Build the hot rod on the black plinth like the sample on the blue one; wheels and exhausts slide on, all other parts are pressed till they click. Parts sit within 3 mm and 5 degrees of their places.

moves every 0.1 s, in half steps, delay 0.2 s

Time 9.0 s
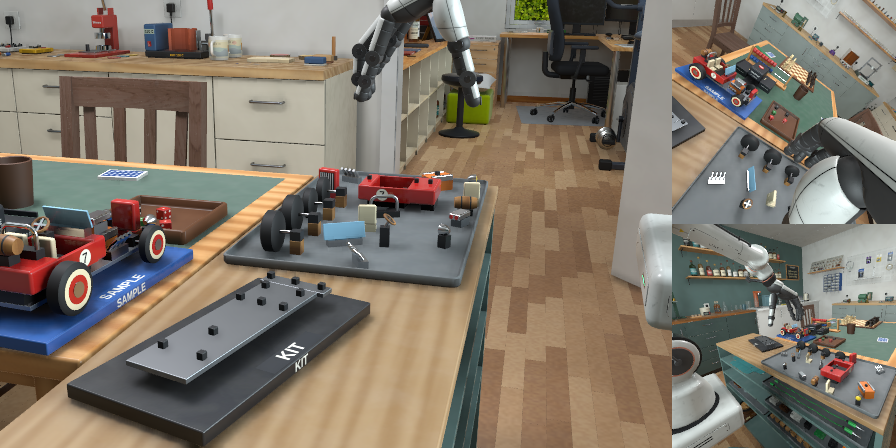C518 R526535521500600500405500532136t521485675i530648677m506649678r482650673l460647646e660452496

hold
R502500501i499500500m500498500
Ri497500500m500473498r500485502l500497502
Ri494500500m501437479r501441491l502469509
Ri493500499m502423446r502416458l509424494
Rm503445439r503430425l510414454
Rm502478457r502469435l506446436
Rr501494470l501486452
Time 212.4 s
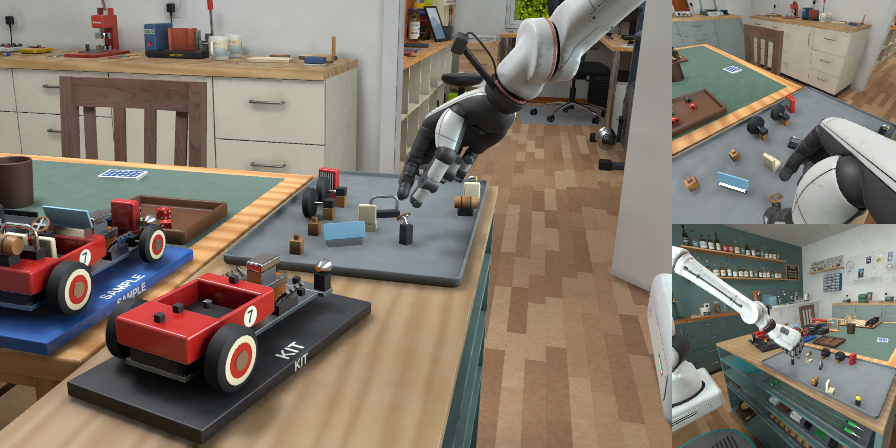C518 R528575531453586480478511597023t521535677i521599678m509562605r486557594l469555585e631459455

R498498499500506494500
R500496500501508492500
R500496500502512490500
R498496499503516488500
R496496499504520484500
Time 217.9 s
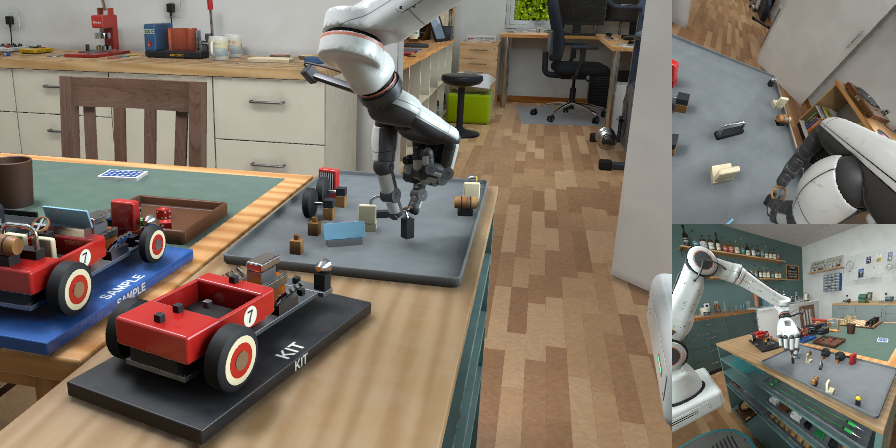C518 R525580532500600499577500564006t521546676i522587678m510562595r486558585l470558576e589470472

R502480501m500500496l500501497
hold
Rm499502498r499502498
R503500499
hold
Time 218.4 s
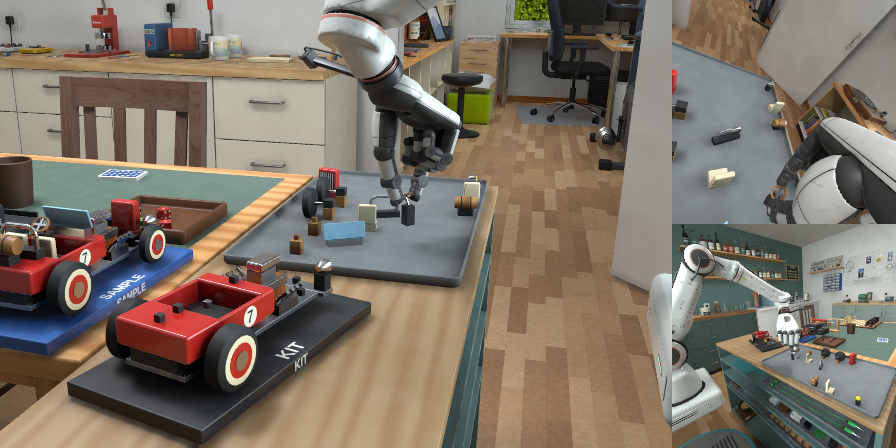C518 R525575532500600499577500564007t521546676i522587678m510563590r486559580l469559573e591469471

hold
R496486490500494500500
R486472477500486500500
R474466457500474500500
R463468438499464502500
R452470422499454502500
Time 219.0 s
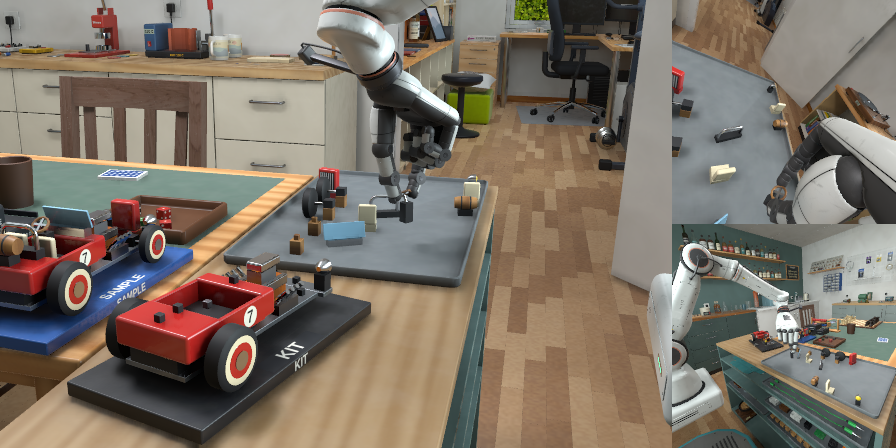C518 R523572528500600499571500570007t521547676i522587678m509564589r486560580l469559573e593467468

R444470413497448501500
R442470408497446501500
R442470408497446501500
R442472408497444501500
R442472410497444503500
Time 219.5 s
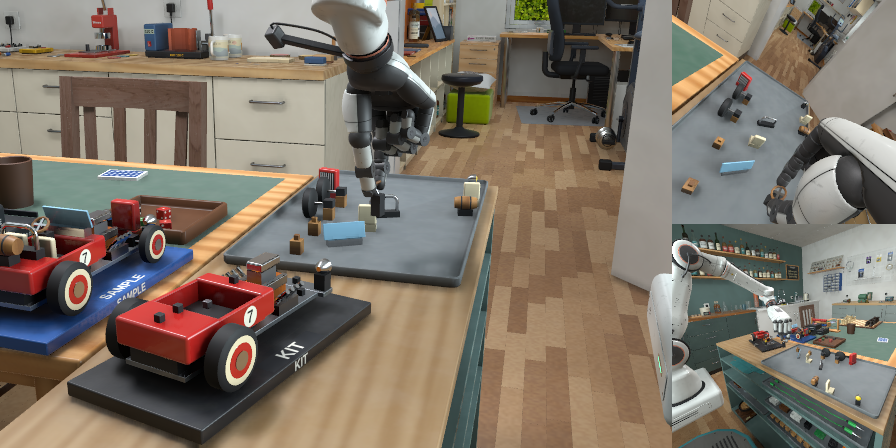C518 R508564506501600499533501595007t521547676i522587678m509564589r486560580l469559573e599464459

R442472408495444502500
R442474408496444500500
R442476410497446501500
R442478410497446503500
R440478407495444502500
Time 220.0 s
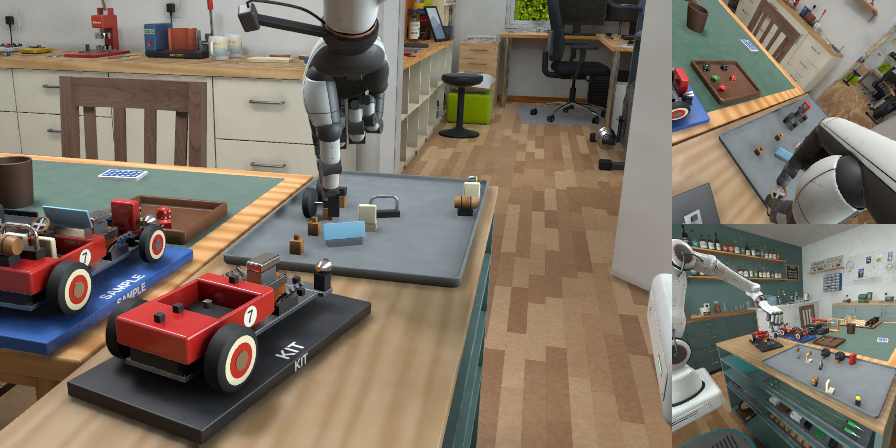C518 R492557480503600498480502598007t521547676i522587678m509564589r486560580l469559573e601463454

R442478408496444500500
R442488410496446500500
R442500410495446502500
R442504410495446502500
R446506416496448500500
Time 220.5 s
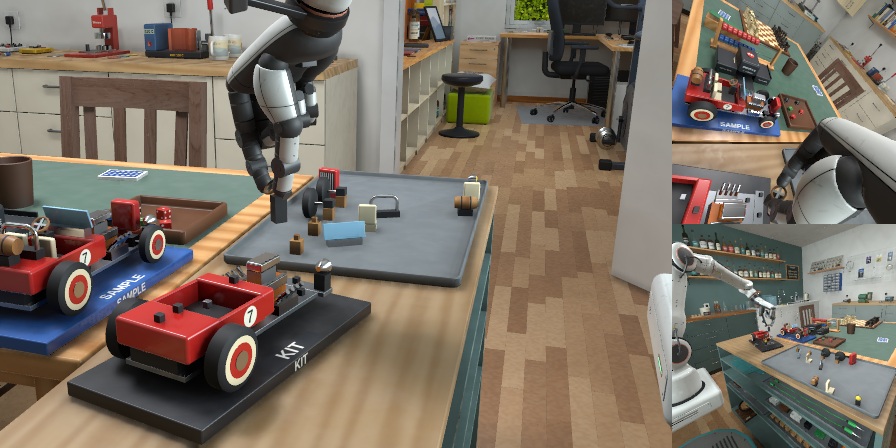C518 R476553455506600499434505575007t521547676i522587678m509564589r486560580l469559573e597465450

R454510427497456503500
R464518445497466503500
R476526464497476503500
R487532480497486503500
R494526493
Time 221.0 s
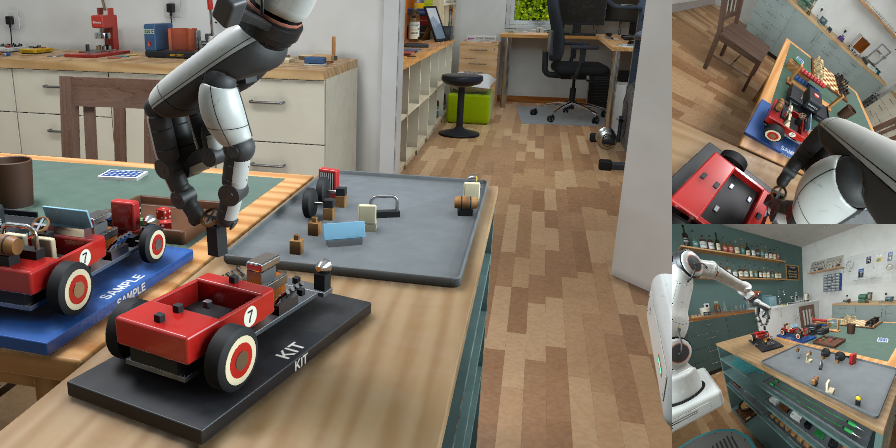C518 R463557435508600501410506542007t521547676i522587678m509564589r486560580l469559573e589469446

R500516500
R503506503497500501500
R503500503
hold
hold
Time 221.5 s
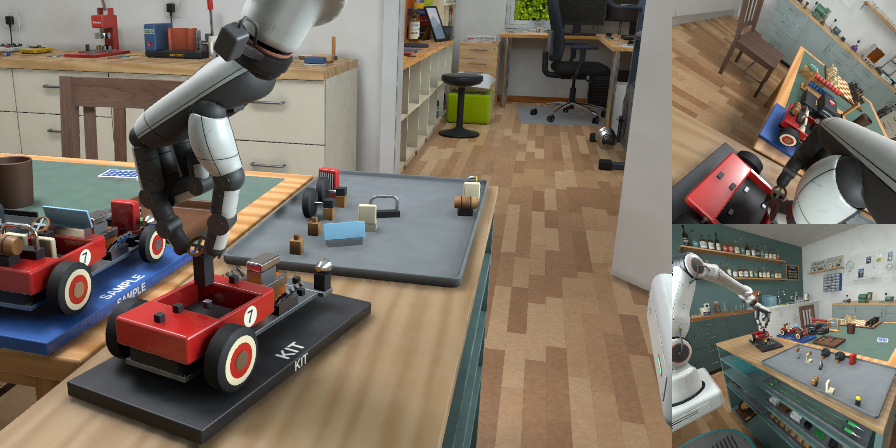C518 R461562433507600500408506538007t521547676i522587678m509564589r486560580l469559573e588470446

R503502503
R506508507499500502500
R504516506
R503522503
R502520501
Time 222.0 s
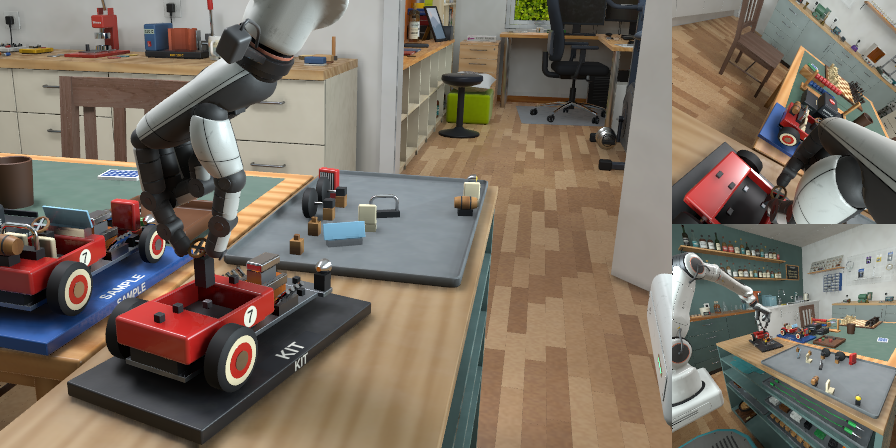C518 R462564433506600499408506538007t521547676i522587678m509564589r486560580l469559573e588469447

R504514501
R504508501
R502506501t502514496r500502499
R502504501
hold
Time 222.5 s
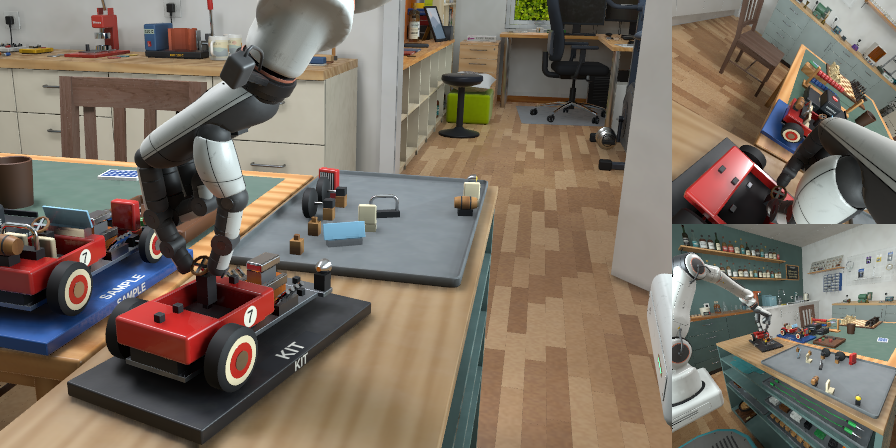C518 R462568434506600499408506538007t521547676i522587678m509564589r486560580l469559573e587470446

hold
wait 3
R501496503
hold
R504496501
hold
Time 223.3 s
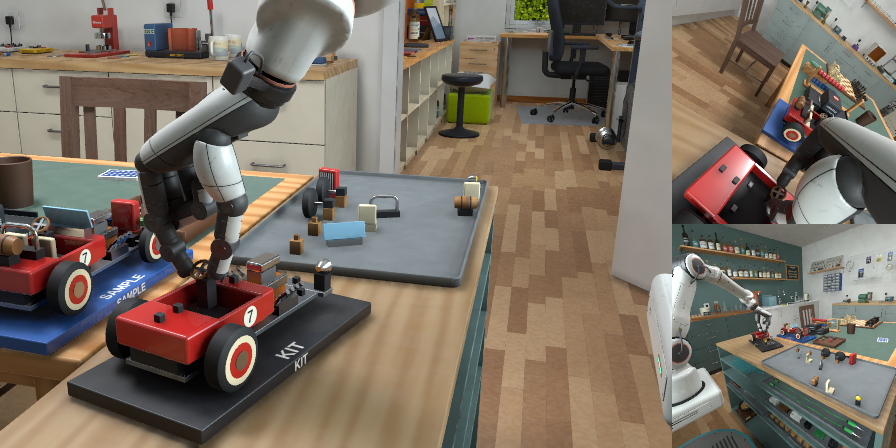C518 R462569434506600499408506538007t522546677i522587678m509564589r486561579l469559572e587470446

hold
R502498501500496500500
R502500501500494500500t501511497i502490497
R502498501500496500500t500504499i500497499
Rt500499500i500501500
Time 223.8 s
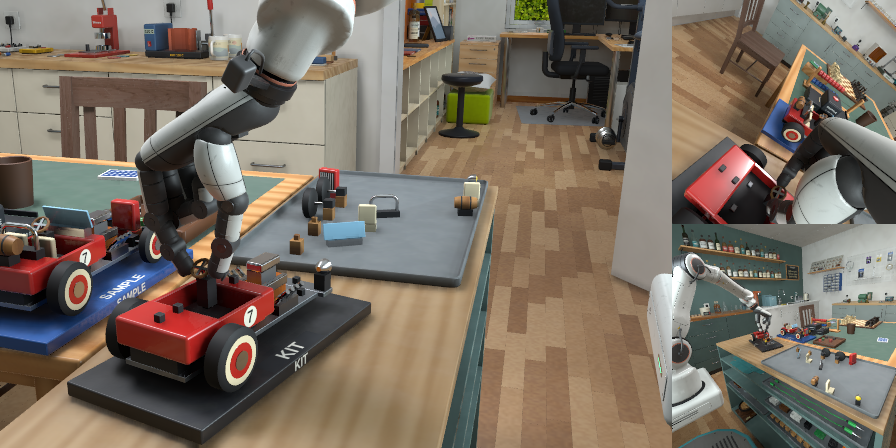C518 R462569434506600500407506537007t522546677i522587678m509564589r486561579l469559572e587470447

Rt500498500
Rt500498500i500501500
Rt500498500i499502500
Rt500495500i499506500m500499502r500499502l500499502
Rt500495500m500501505
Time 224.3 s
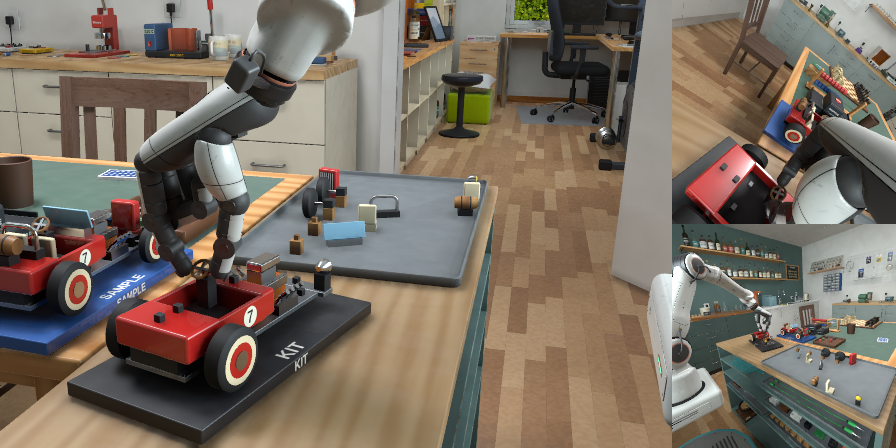C518 R462569434506600500407506536011t521544677i522589678m509564589r486561579l469559572e587470447

Rt500496500m500500507r500497508l501497507
Rm500496508r500498505l501499505
Rm500498509r500498509l502497505
Rr500499507l501498504
R503496503m500502505r500499506l501498504
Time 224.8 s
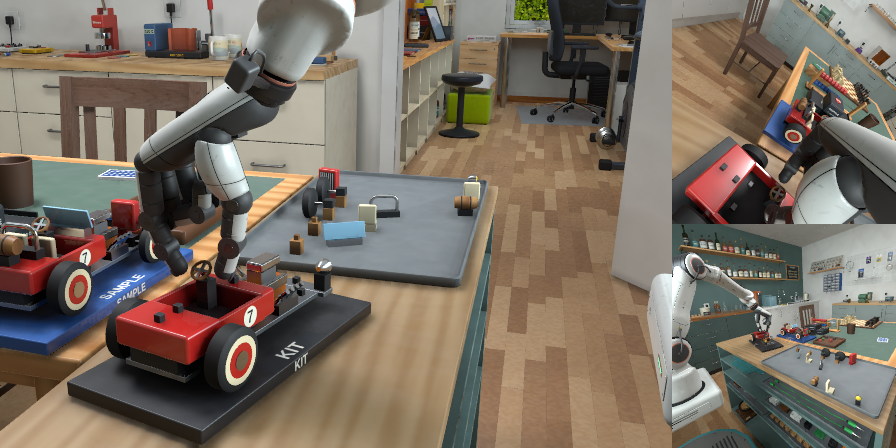C518 R462569434506600500407506536019t521539677i521595678m509563597r486558586l469556578e587470447

R504484501m500500503
R502470501m500500503l500501502
R499468504r500500501
R493478508
R483488517
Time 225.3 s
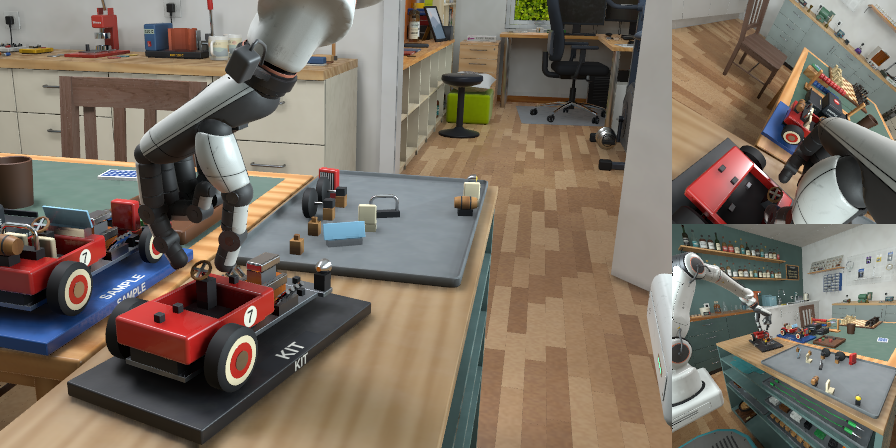C518 R462566434506600500407506536018t521538677i521595678m509561605r486557593l470554583e588469447

R474494522
R477500519
R487504510
R496514505
R501520503
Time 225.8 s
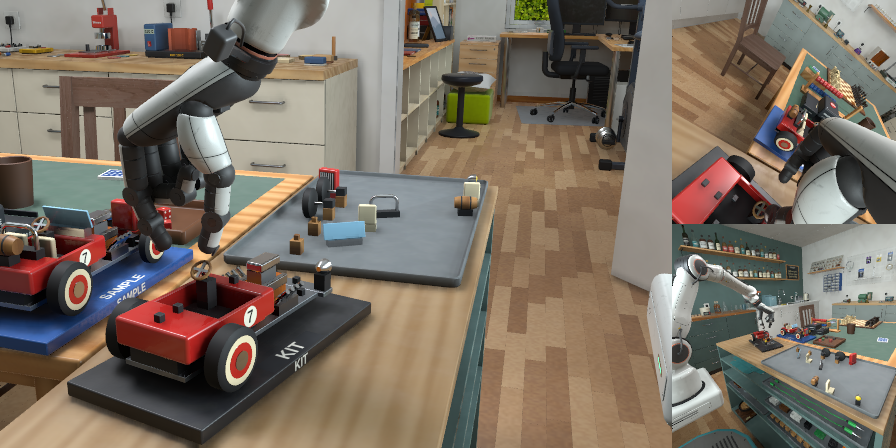C518 R456563438507600500407506536019t521538677i521595678m509562605r486557594l470555584e584472448

R503524503
R504536501
R506544502
R506546502
R505536504
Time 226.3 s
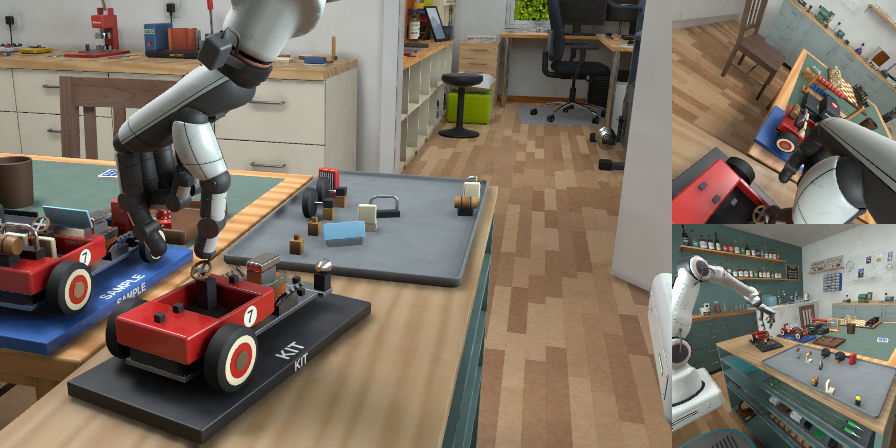C518 R456565437506600499407506535020t520537676i521595678m509562605r486557594l470555584e583472448

R504522506t503501501
R504506506
R505492504t503500501
R507486499
R514484493
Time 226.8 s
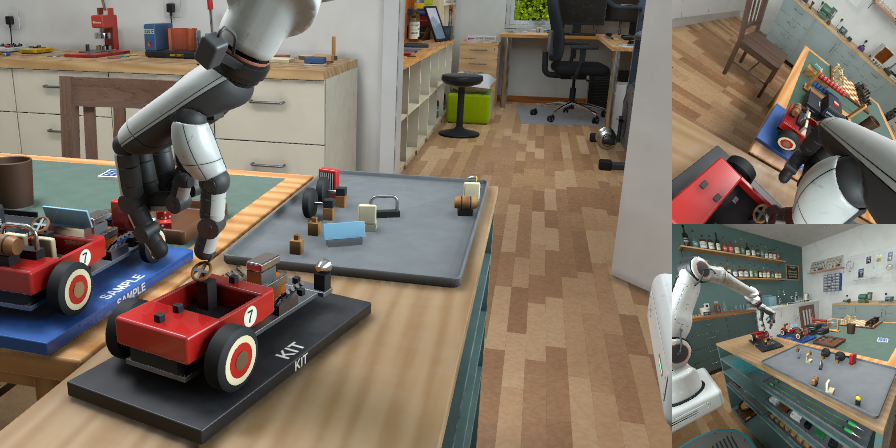C518 R456565438508600499407508536019t522538677i521595678m509562605r486557594l470555584e583472448

R525488486t499500500
R532496480
R526510483
R515522491
R507532499
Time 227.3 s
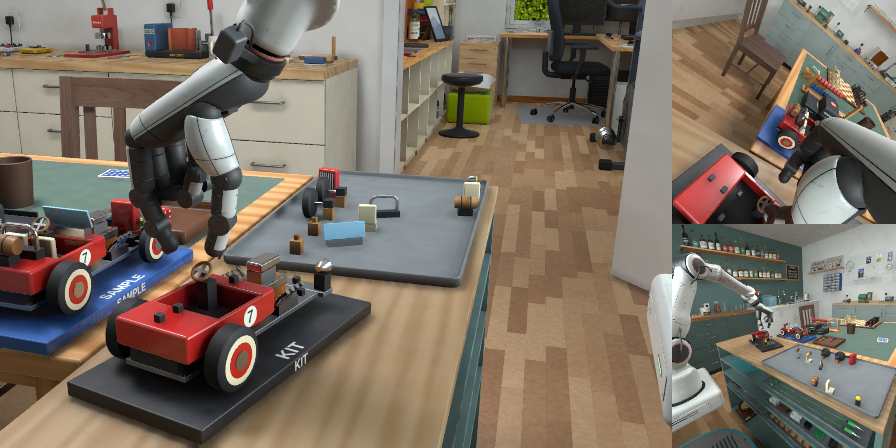C518 R461563434506600500407505536019t522538677i521595678m509562605r486557594l470555584e588469447

R504528501
R504518501
hold
hold
Rt499504500i500496500
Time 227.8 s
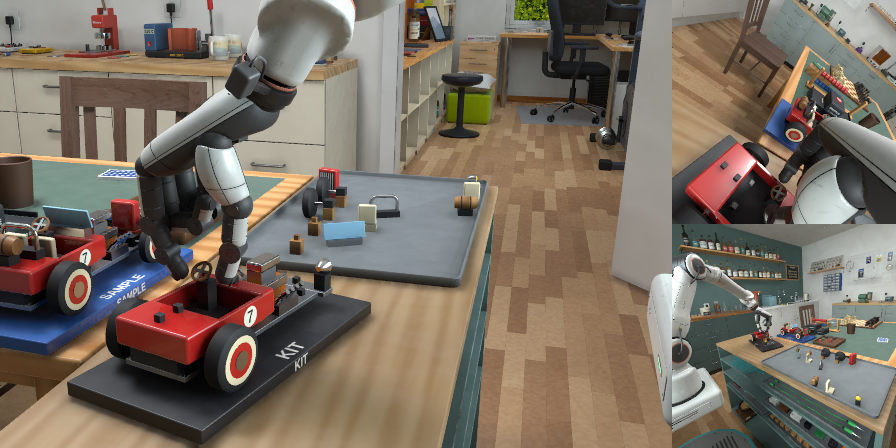C518 R462570434506600500407506536019t522538677i521595678m509562605r486557594l470555584e587470447

Rt499506500i500494500
Rt500506500i501494500
Rt500506500i501493500
Rt500505500i501494500
Rt500500499i500494500
Rt501506498i501494498m500500499r500500499
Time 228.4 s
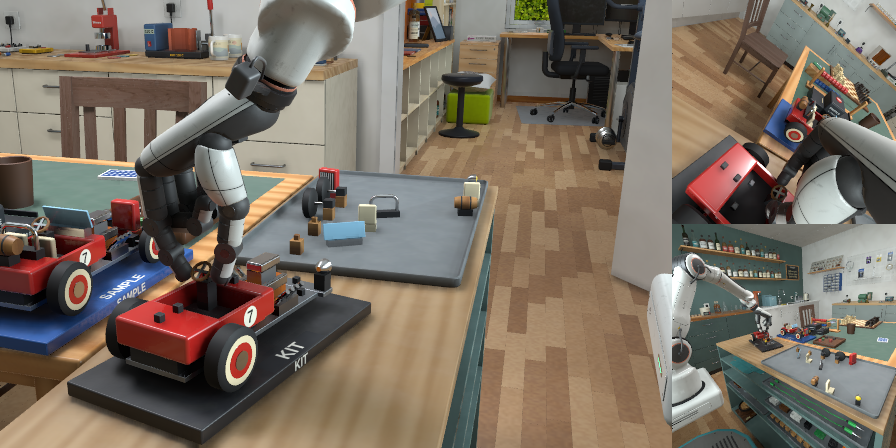C518 R462570434506600500407506536009t521544677i522588679m509562606r486557594l470555584e587470447

Rt501511496i501490496m500500496r500500496l501501497
Rt501516496i502486495m500499495l501501496
R502494501m500500495r500500496
R502490501i502487496m500500495r500500496l501501496
R501490503t502514496m500500495r500500496
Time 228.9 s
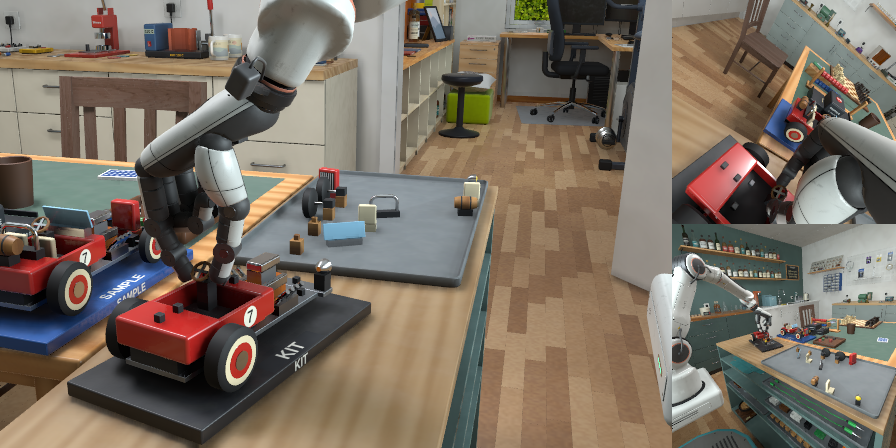C518 R462570434506600500407506536006t521546676i522586678m509562602r486557590l470556581e587470447

R501488503m500500496r500501496l501501497
Rm500500496r500501496l500501497
Rt501514496m500500496r499501496l500501497
Rm500500496r499501496l500501497
Rm500500496r499501497l500501497
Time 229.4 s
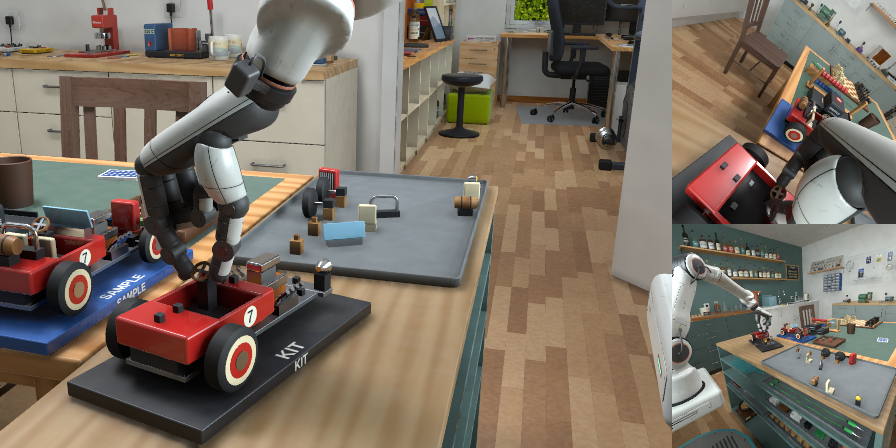C518 R462570434506600500407506536007t521546677i522586678m510562594r486558584l470558575e587470447

R502492501t501510497i502490497l500501499
Rt500504499i500496499m500500501r500500501l500500501
Rt500499500i500501500m500500503
Rt500499500
Rt500498500i500502500
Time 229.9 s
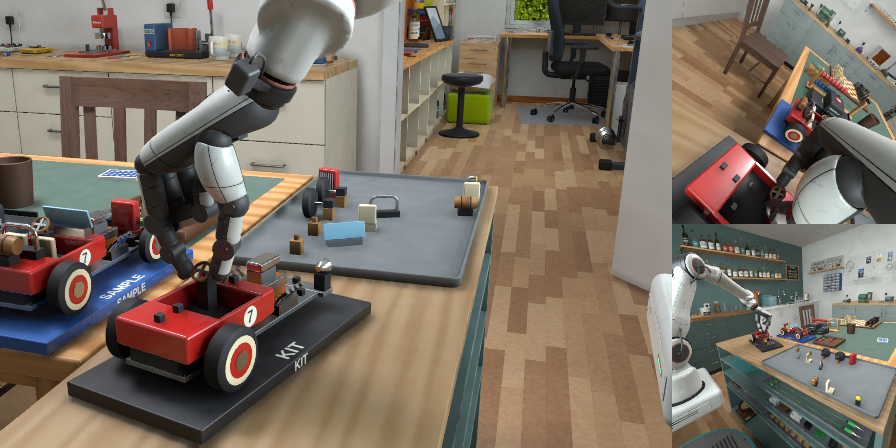C518 R462569434506600500407506536008t521545677i522587678m510562592r486558582l469559574e587470447

Rt500498500i499502500
Rt500495500i499505500m500500502r500499502l501499502
Rt500494500i499507500m499500503r500498504l500499502
Rr500497505l501497505
Rm499500503r500500507l501498505
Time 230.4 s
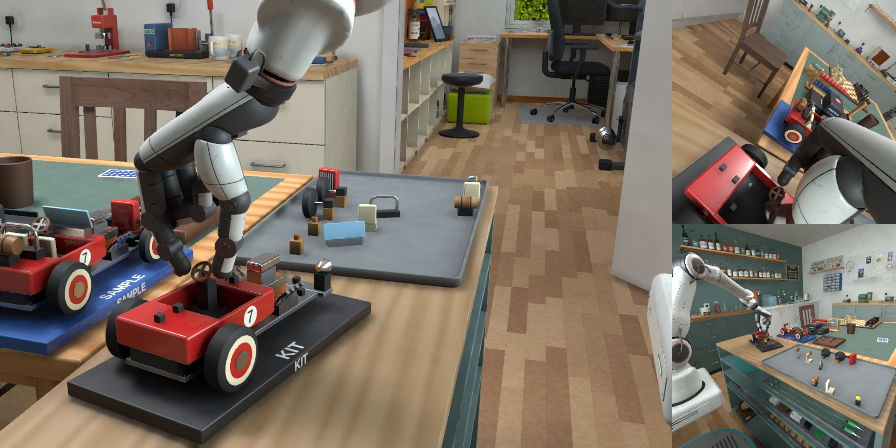C518 R462569434506600500407506536016t521540677i521593678m510562595r486557584l469558576e587470447

Rm500500503l500499503
Rm500500503r500501505l500500502
Rm500500503l500500502
Rm500500503r500500502
Rm500500503l501500503
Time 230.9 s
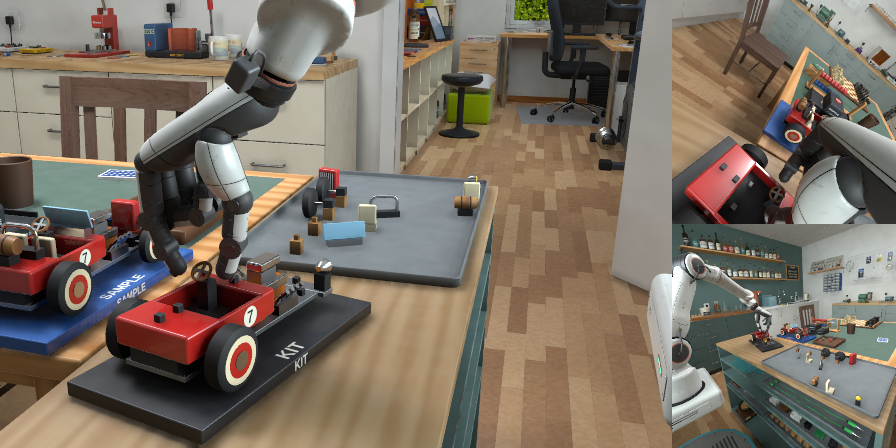C518 R462569434506600500407506536020t521537677i521597679m509562599r486557593l469556581e587470447

Rm500500503
R502494501m500500503
R502482501m500500503
R502470501t500499500m500500503
R504462501
R505460504
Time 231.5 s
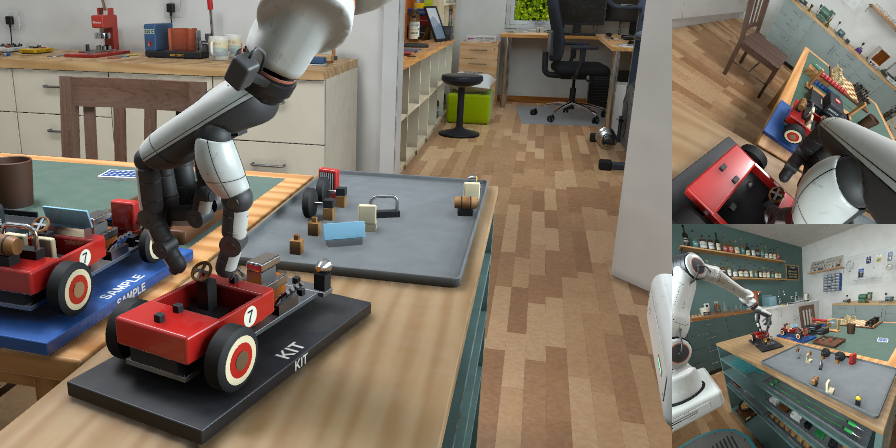C518 R462567434506600500407506536020t521537677i521597679m509561604r486557594l470556584e588469447

R508468512500502500500
R516480526500504500500
R530492549500510500500
R543496571499514502500
R555498589499516502500
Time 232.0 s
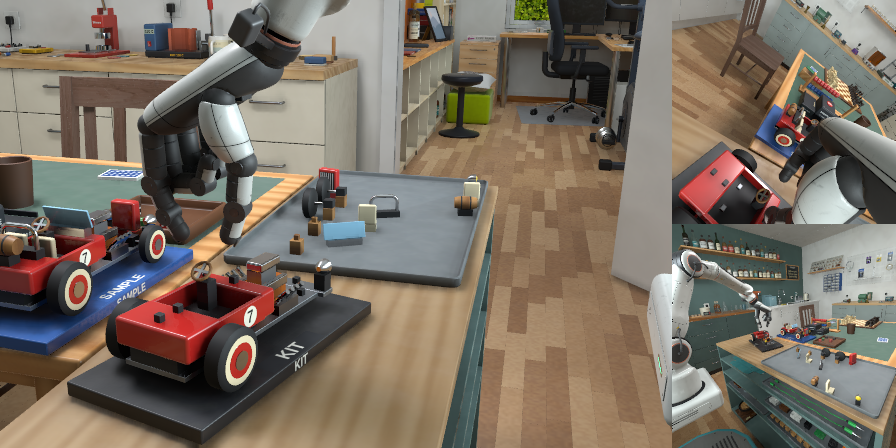C518 R463559436506600500407506537021t521536677i521597679m509561605r486557594l470556584e591468448

R560500602500520500500
R561502604501520498500
R561502604503520499500
R563502605502522501500
R561502604502522501500
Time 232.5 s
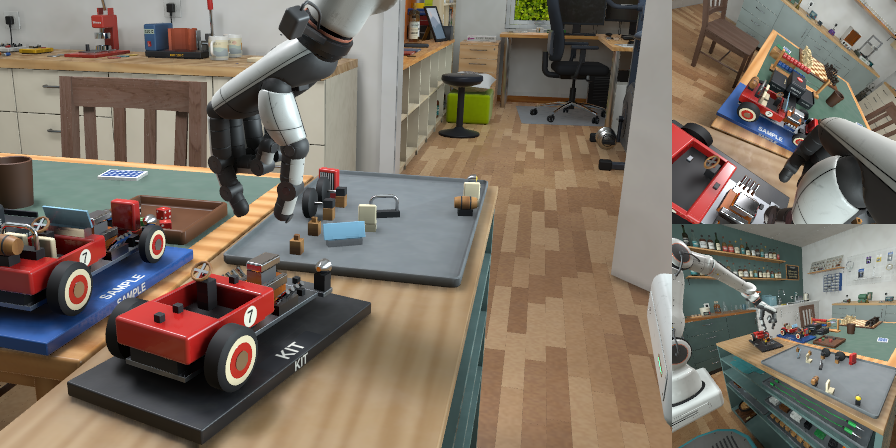C518 R479560463505600498415505553021t521536677i521597679m509561605r486557594l470556584e607462455

R561504604503520499500
R561504604503520499500
R561504604503520499500
R561504604503520499500
R562506603503520499500
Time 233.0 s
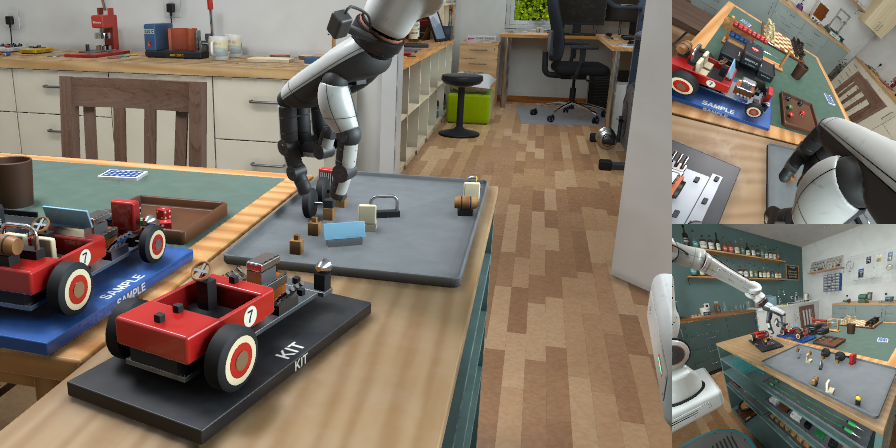C518 R496561491503600497427504569021t521536677i521597679m509561605r486557594l470556584e618459458

R561506604503522499500
R561506604504522500500
R563508605504522500500
R560508604504520500500
R561508604503520499500
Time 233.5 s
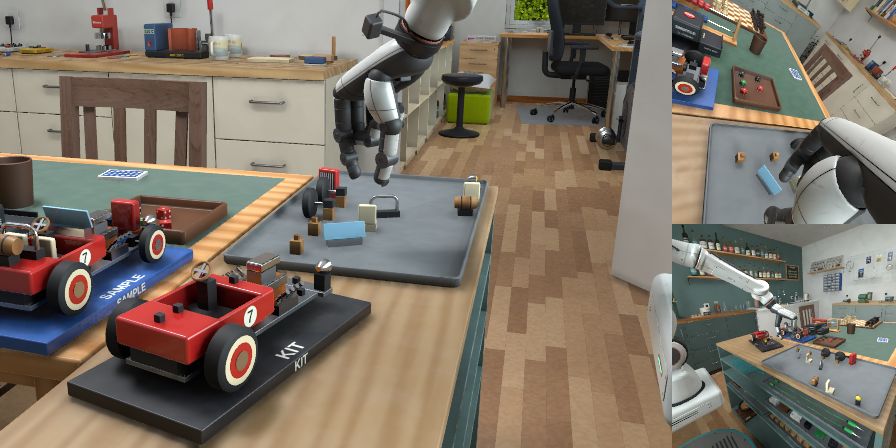C518 R511563517502600497441504580021t521536677i521597679m509561605r486557594l470556584e622459459

R561508604503520499500
R560510604504522500500
R560510604504522500500
R561510604504522500500
R561510604504520500500
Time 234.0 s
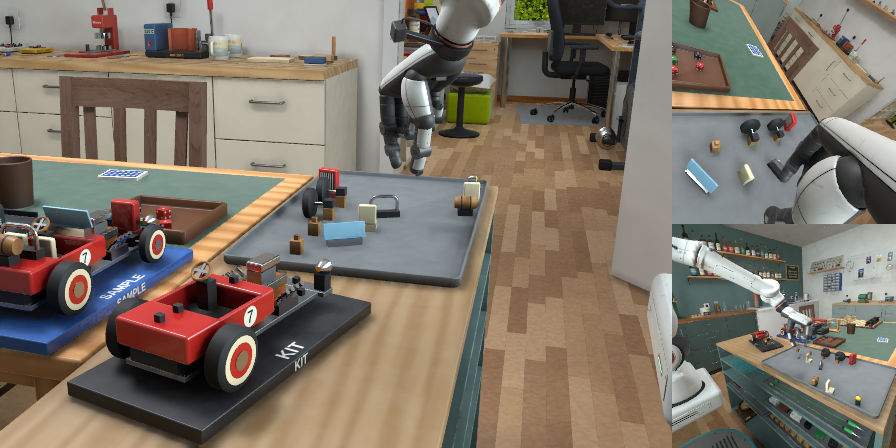C518 R529566548501600497459503591021t521536677i521597679m509561605r486557594l470556584e621459463

R561510606504520500500
R561510606503522499500
R560512604503522499500
R560512604504520500500
R561512606504520500500
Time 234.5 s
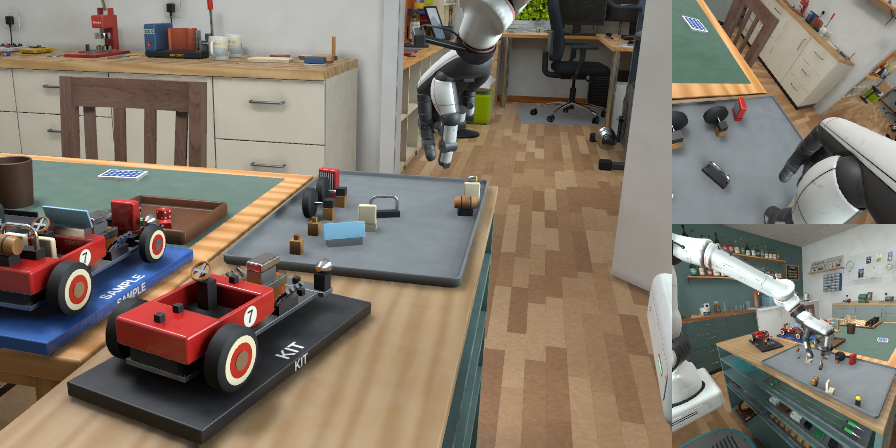C518 R546569576500600497477502597021t521536677i521597679m509561605r486557594l470556584e616462474

R560512604504520500500
R556512598505520498500
R548512584505518498500
R538512565504514500500
R526512543504510500500
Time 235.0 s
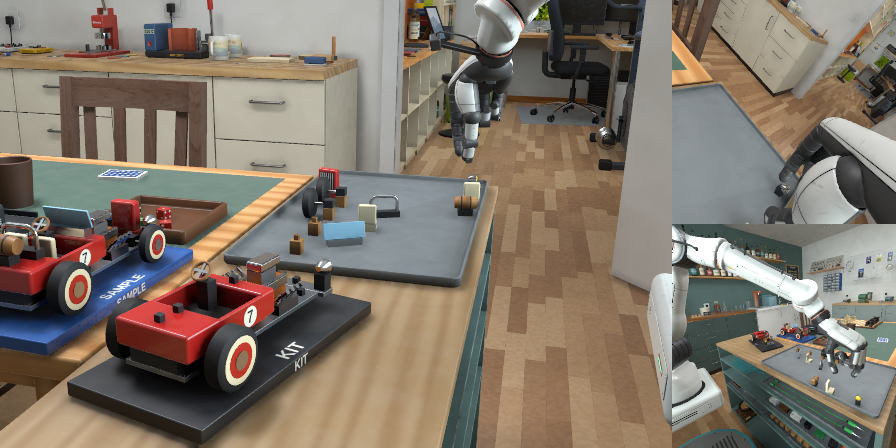C518 R562573604500600499496501600021t521536677i521597679m509561605r486557594l470556584e612467489

R515510528
R506506513503502499500
hold
hold
hold
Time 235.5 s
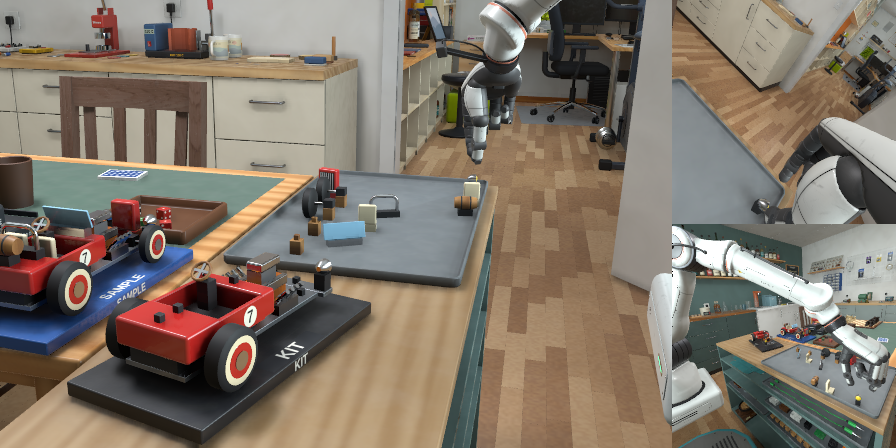C518 R567576613500600500502500600021t521536677i521597679m509561605r486557594l470556584e612469494

R501498498
hold
R500498496
hold
hold
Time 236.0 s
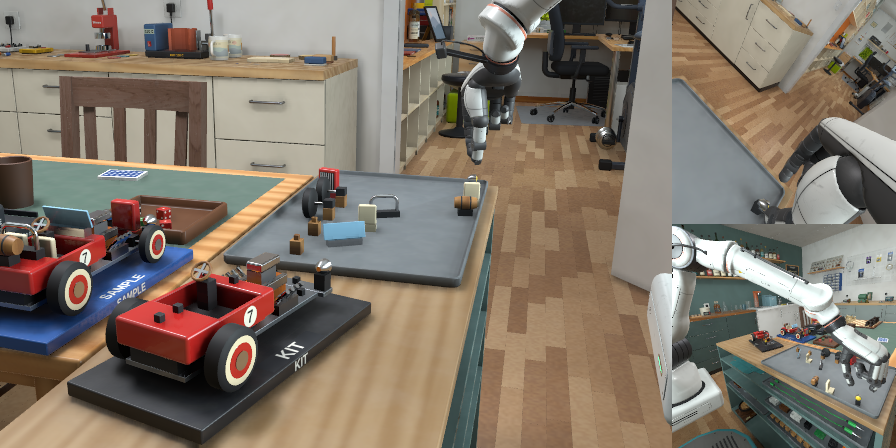C518 R567576612500600500502500600021t521536677i521597679m509561605r486557594l470556584e612469493

hold
R499510497500502500500
R498522495
R500532496
R501536498
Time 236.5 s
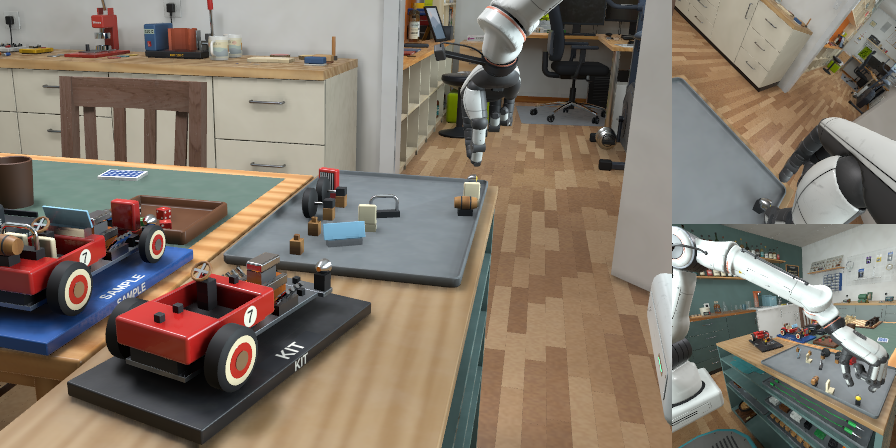C518 R566578612500600500503500600021t521536677i521597679m509561605r486557594l470556584e611470494

R501538498
R501536498
R501530498
R501520498
R501510498
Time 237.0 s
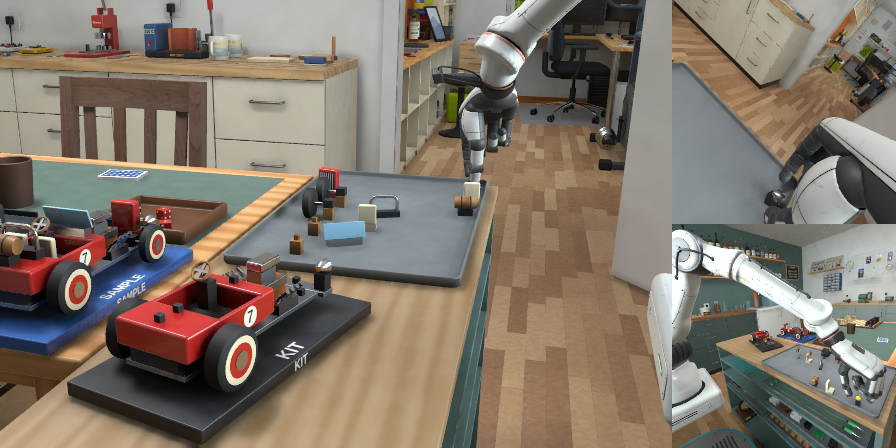C518 R566588612500600500503500600021t521536677i521597679m509561605r486557594l470556584e609472498

R501506498
hold
R503500499
hold
Rt501506500i501493500
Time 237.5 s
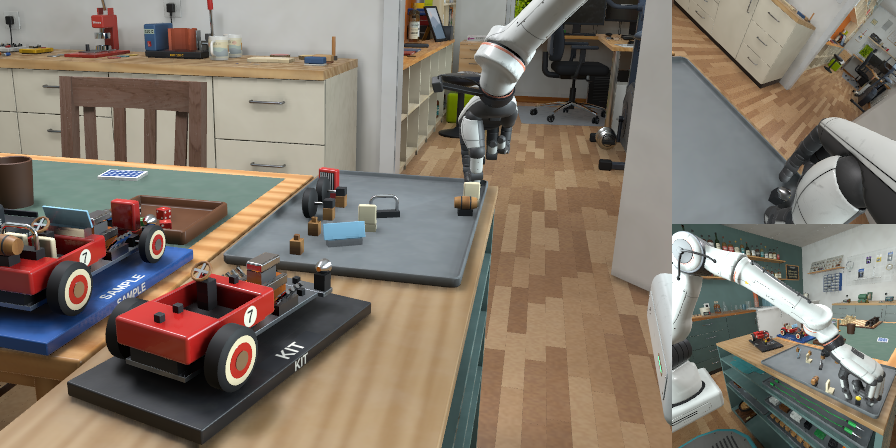C518 R566590612500600500503500600021t521536677i521597679m509561605r486557594l470556584e609472498

hold
Ri500492500
Rt500505500i500493500
Ri501493500
Rt500504500i501492500
Rt500505500i501493500
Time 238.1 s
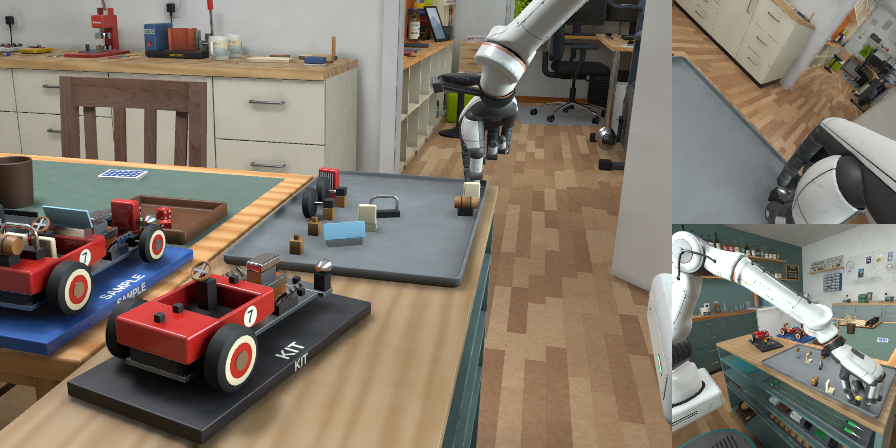C518 R566590612500600500503500600009t522544677i522586679m509561606r486557594l470556584e609472498

Rt500505500i501493500
Rt499501500i500496499
Rt501513496i503484494m500500498r500501498l500500499
Rt503527489i505472487m500499495r500500496l500500496
Rt505538484i507464482r500500496l501500496
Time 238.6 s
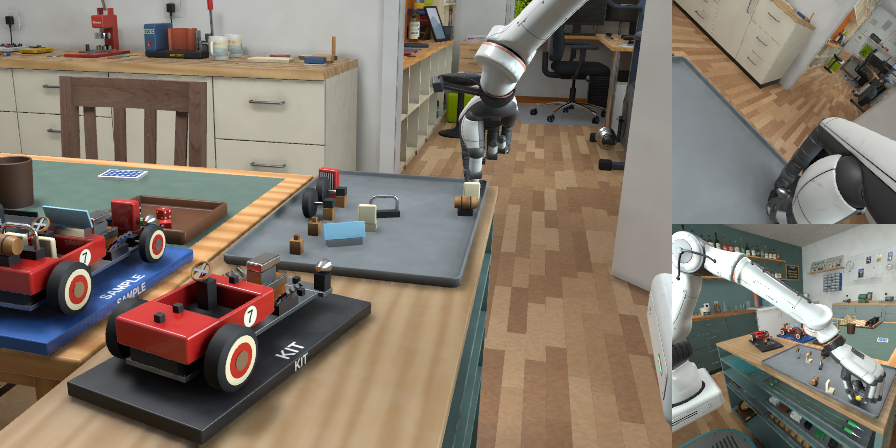C518 R566590612500600500503500600002t522547677i523580680m509561606r486557594l470556584e609472498

R501496498m500500495r500500496l501501496
R501490498m500500495r500500496l501501496
R501484498r500500496
R498478499m500500496r500501496l500501497
R498472499m500500496r500501496l500501497
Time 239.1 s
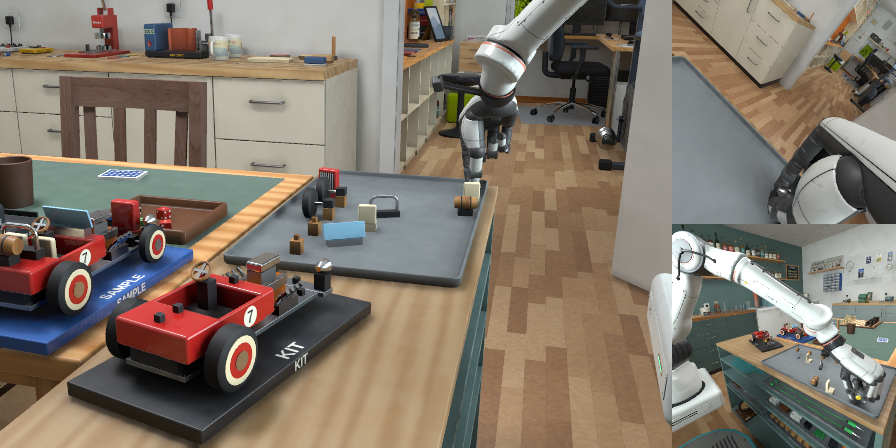C518 R566589612500600500503500600000t521549676i523578678m509561598r486557587l470557578e609472498

R501466498
R501472498m500500496r499501497l500501497
R501488498
R501498498m500501497r499502498l500501498
hold
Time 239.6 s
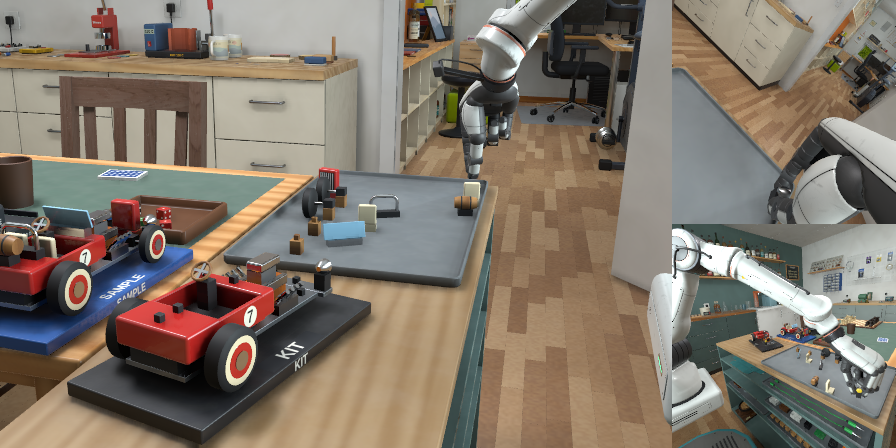C518 R566583612500600501503499600000t521549676i523578678m509561593r486558582l470558574e610471496

Rm500502498r500502498l500501499
R499490493
R492478482500498500500
R479466461500492500500
R464458440500486500500
R450462420500484500500
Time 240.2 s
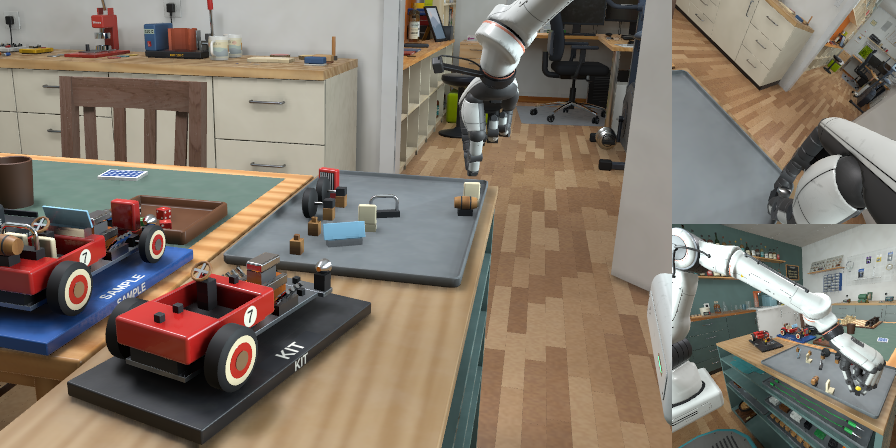C518 R565580609500600500501500600001t521549676i523578678m509564589r486560579l469560572e611469492

R441472405500480500500
R438484397500478500500
R439490396499478502500
R437496395497478501500
R436496397497478501500
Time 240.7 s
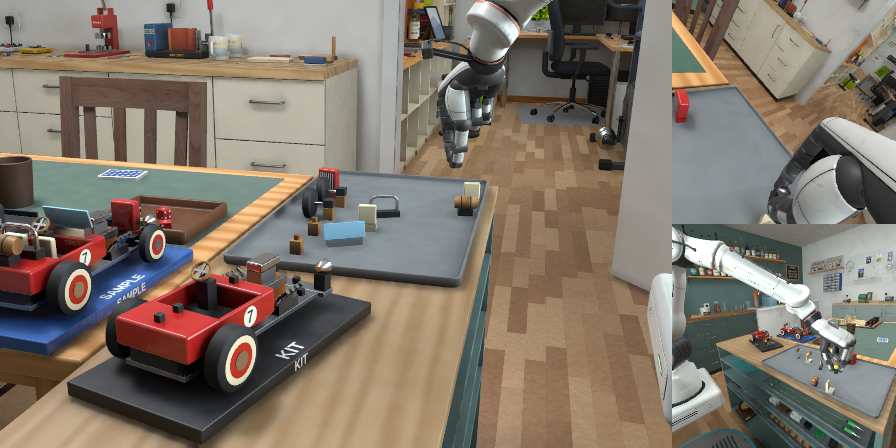C518 R552573589500600502486498599001t521549676i523578678m509564589r486560579l469560572e614463479

R438496397497478501500
R438498397497478501500
R437500395497478501500
R436500397497478501500
R437500395497478501500
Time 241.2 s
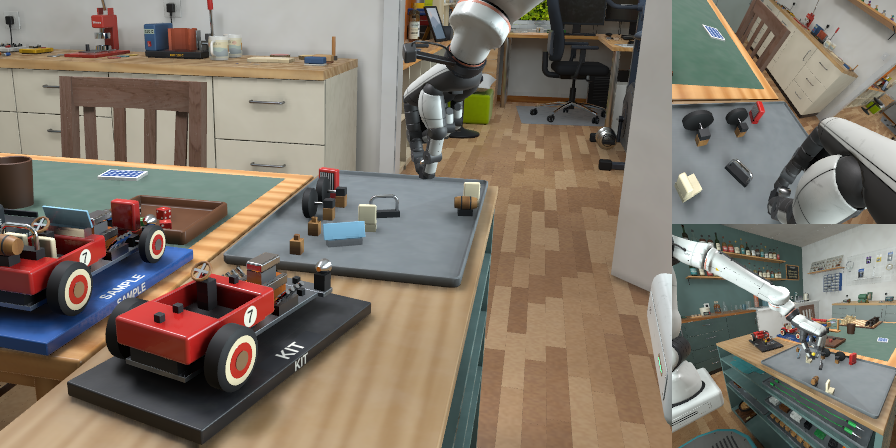C518 R533572558500600502464498593001t521549676i523578678m509564589r486560579l469560572e618460465

R436500397497478501500t507536485i507465483r499501500
R436502397497478501500
R436502397497478501500
R437504395497478503500
R436506397497478503500
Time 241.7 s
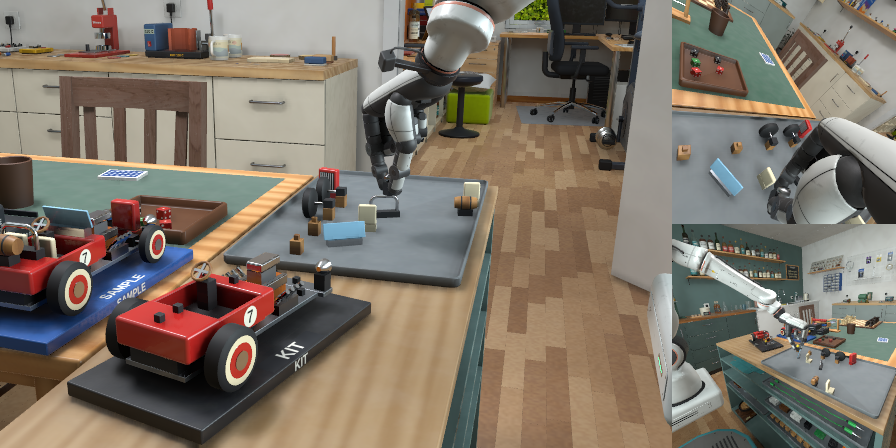C518 R515572530500600503446497584001t522549676i523578678m509564589r485561579l469560572e618460461

R436506397497478501500
R436506397497476501500
R438506397497478501500
R438506397497478503500
R437508399497478503500
